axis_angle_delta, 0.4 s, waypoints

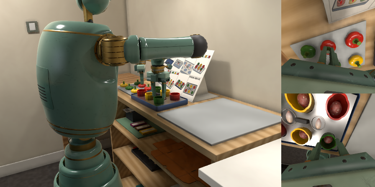R 404 -82 870, 0 0 -100, 34 -94 0, 49. L 567 303 846, 0 0 -100, -62 -78 0, 11. Base. Camera -380 -1092 1244, 53 80 -27, 82 -57 -6

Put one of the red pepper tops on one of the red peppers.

right position: 0.0 0.0 0.8; gripper: 4.6
left position: -0.1 0.0 0.7; rotation: 0.07 -0.87 0.48 0.1; gripper: 0.8
base: 0.0 0.0 0.0
